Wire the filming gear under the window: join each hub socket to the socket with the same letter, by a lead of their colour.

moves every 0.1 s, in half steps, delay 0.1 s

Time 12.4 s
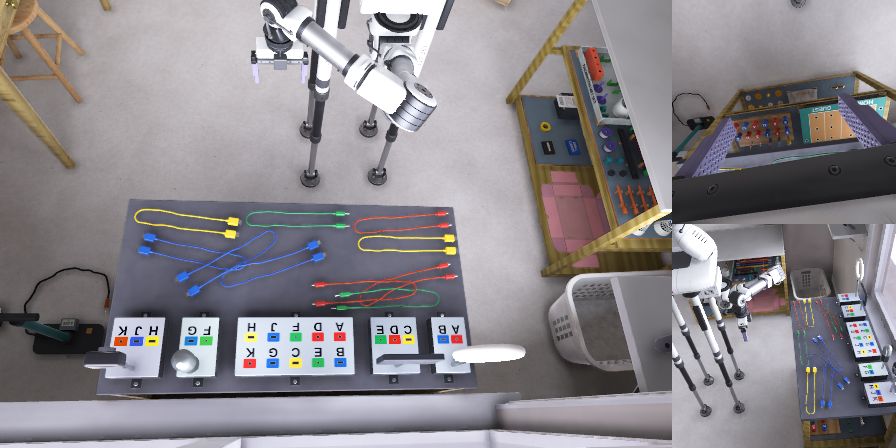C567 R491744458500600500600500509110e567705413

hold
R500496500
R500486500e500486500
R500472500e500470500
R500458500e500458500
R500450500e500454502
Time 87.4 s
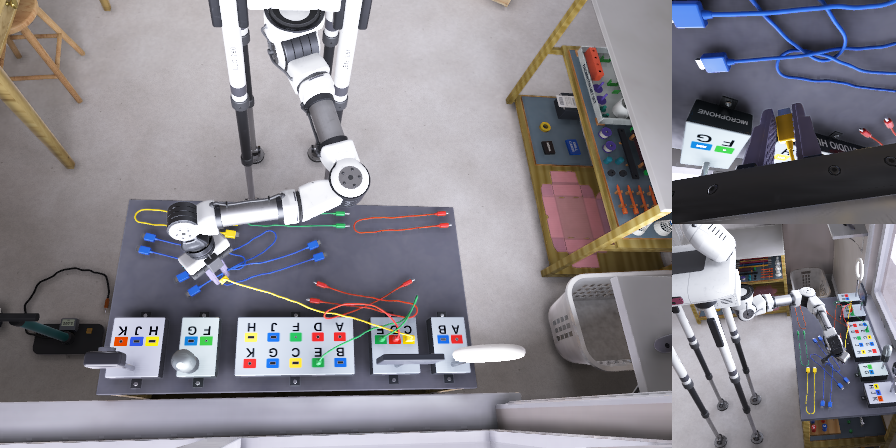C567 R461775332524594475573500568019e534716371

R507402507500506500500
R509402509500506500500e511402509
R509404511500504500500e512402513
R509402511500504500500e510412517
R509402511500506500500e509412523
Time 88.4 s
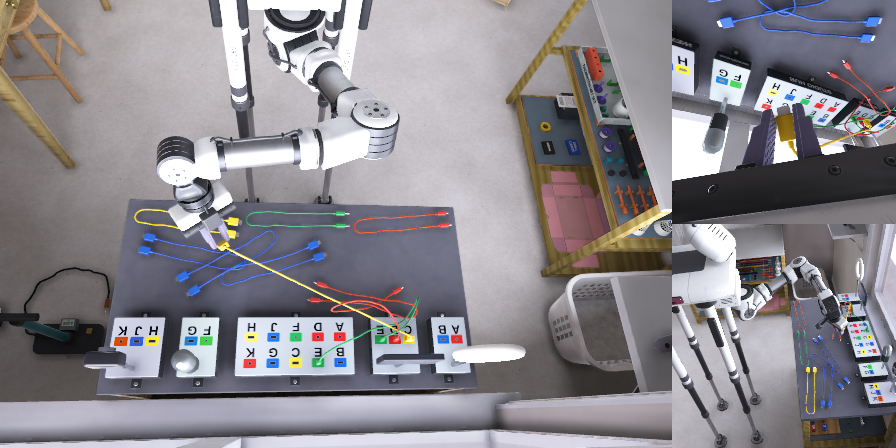C567 R466723337521594473579500561019e540676379

R498398500500508500500e490458513
R500400500498508500500e490460515
R502404504498508500500e494462517
R521420509498508502491e513472523
R558450511500506500492e546490532
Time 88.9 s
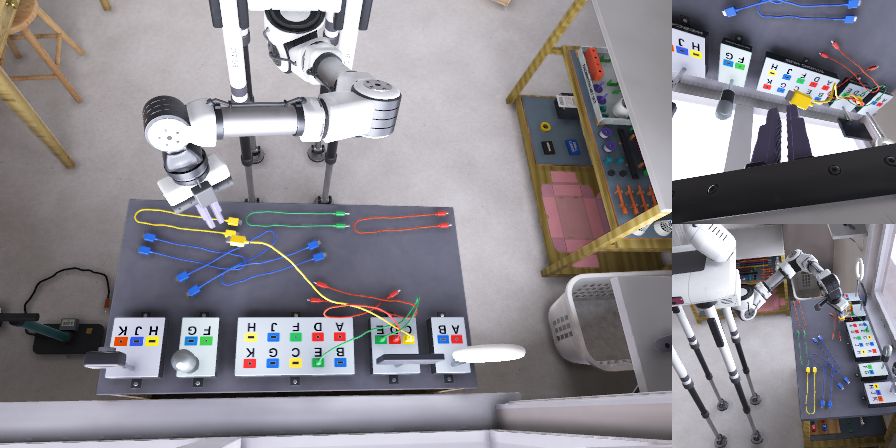C567 R467697338520594472583499556008e539666384

R553480505500504500500
R522494501
hold
R498500500
R502500500500500500540
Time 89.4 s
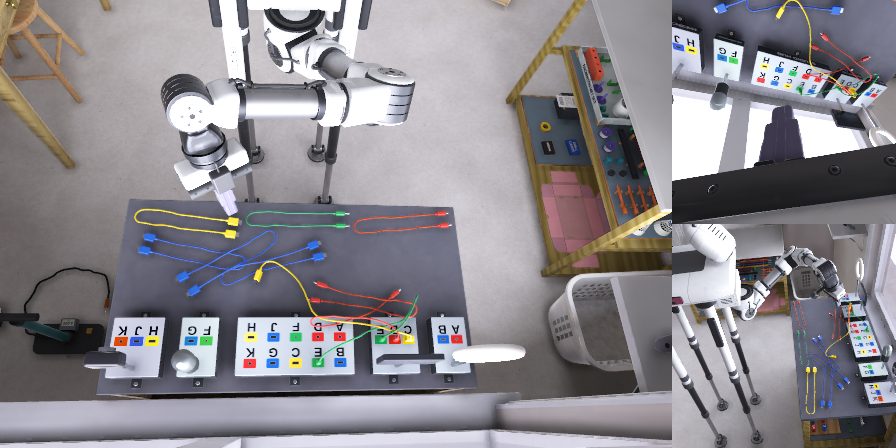C567 R475693339519594471584499554000e544666387

R502500500500500500540
R500500500500500500540
R498500500500500500540
R500500500500500500538
hold
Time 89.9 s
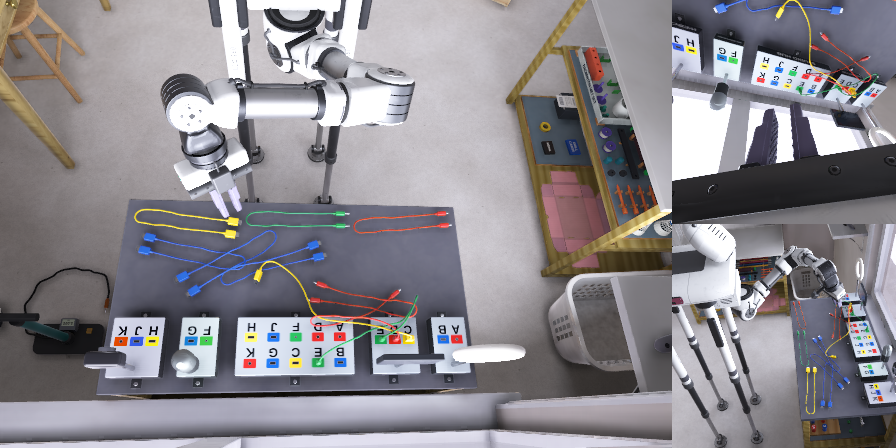C567 R475693339519594471584499554029e544666387

hold
hold
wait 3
R498494502
R497484504
R493466509
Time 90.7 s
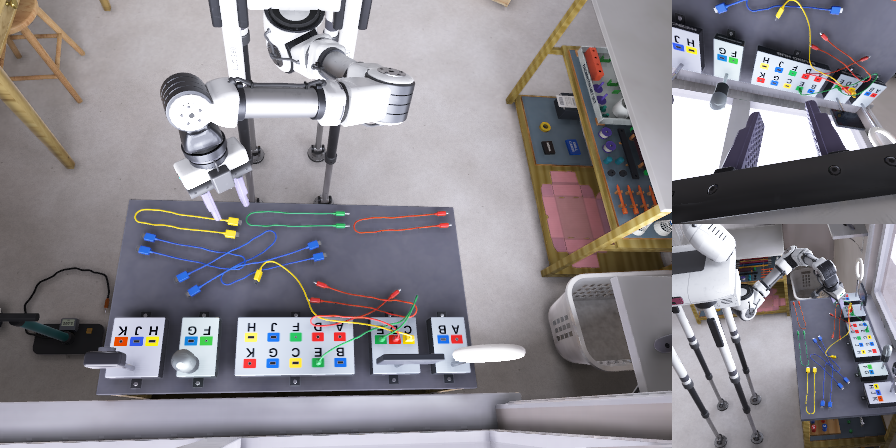C567 R475691340519594471584500554046e544666387

R490454513
R492458513
R493470509
R497484504
hold
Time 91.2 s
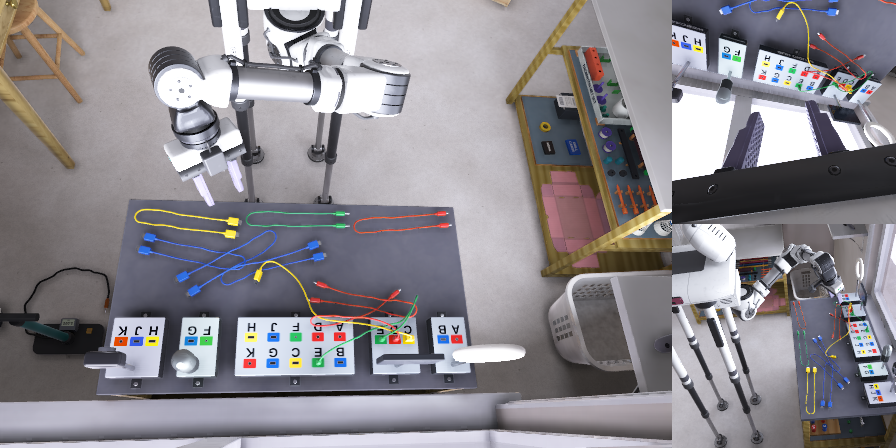C567 R473682342519594471584499554046e541662388

hold
R502502502502506502500
R502504502504514503500
R503508506509528505500e518518500
R505514507513540504500
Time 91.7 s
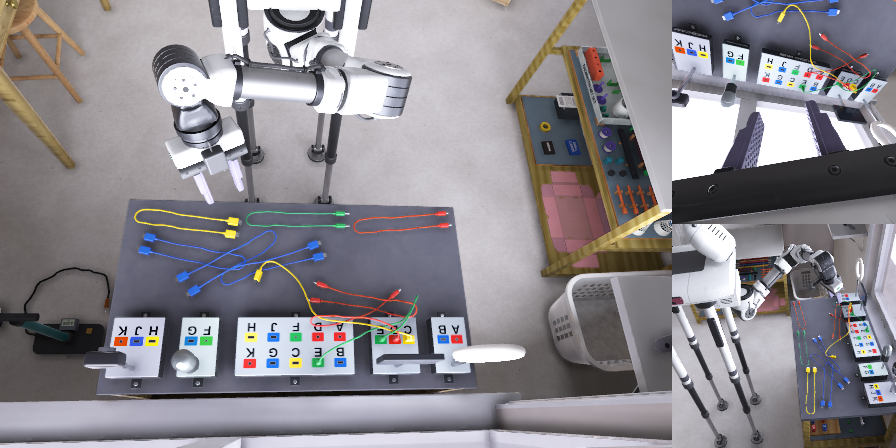C567 R473683343514595473590500544046e543664388

R507528509517550504500e528540495
R507540511519554506500e533530504
R505548511519556504500e531528506
R508552513518556502500e527520509
R508556513520556499500e518528500
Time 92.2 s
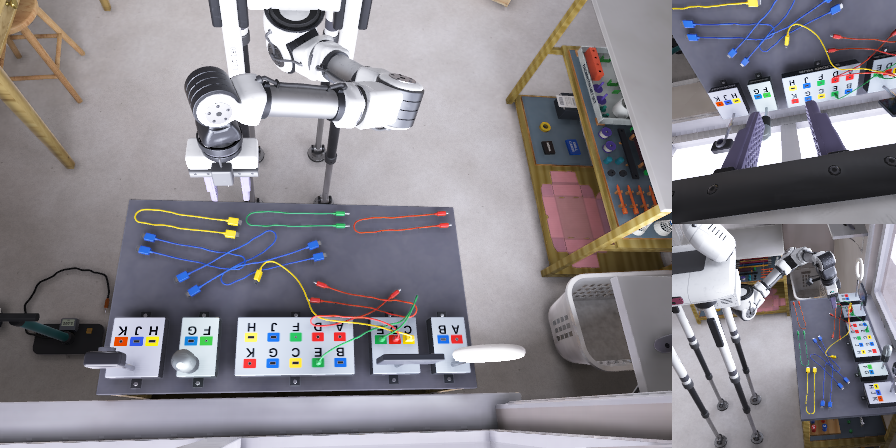C567 R475694346500599485600499496046e551672389

R507556511520556497490e511528495
R507556511519558494500e508514499
R509556511519556492500e504506499
R511554511517556492500e499512494
R511556511517556490500e498504496
